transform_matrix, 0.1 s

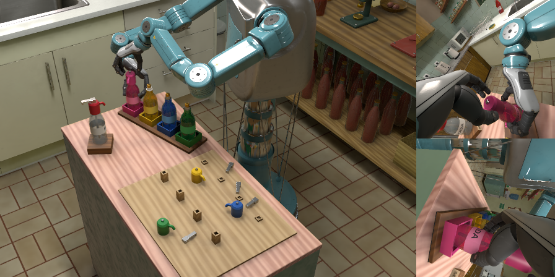R 520 21 970, 36 74 -57, -90 43 -1, 47, tips 15 10 125, 21 73 125, 5 72 125. L 527 20 1070, 0 0 -100, -95 32 0, 42, tips 15 -18 124, 24 -74 125, 7 -76 125. Base. Camera 602 1689 2098, -17 -75 -63, -98 22 0
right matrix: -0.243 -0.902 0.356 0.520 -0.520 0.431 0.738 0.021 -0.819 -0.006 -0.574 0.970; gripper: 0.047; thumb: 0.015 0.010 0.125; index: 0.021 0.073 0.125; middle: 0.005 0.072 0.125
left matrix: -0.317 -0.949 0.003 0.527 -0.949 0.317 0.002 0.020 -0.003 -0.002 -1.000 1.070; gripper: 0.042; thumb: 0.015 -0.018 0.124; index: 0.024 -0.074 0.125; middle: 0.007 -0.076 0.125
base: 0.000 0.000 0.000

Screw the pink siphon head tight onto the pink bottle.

right matrix: -0.243 -0.902 0.356 0.520 -0.519 0.431 0.738 0.022 -0.820 -0.006 -0.573 0.970; gripper: 0.032; thumb: 0.017 0.040 0.120; index: 0.020 0.056 0.122; middle: 0.004 0.062 0.122
left matrix: -0.248 -0.969 0.003 0.539 -0.969 0.248 0.002 0.022 -0.002 -0.002 -1.000 1.089; gripper: 0.054; thumb: 0.015 -0.014 0.124; index: 0.024 -0.081 0.125; middle: 0.007 -0.080 0.125
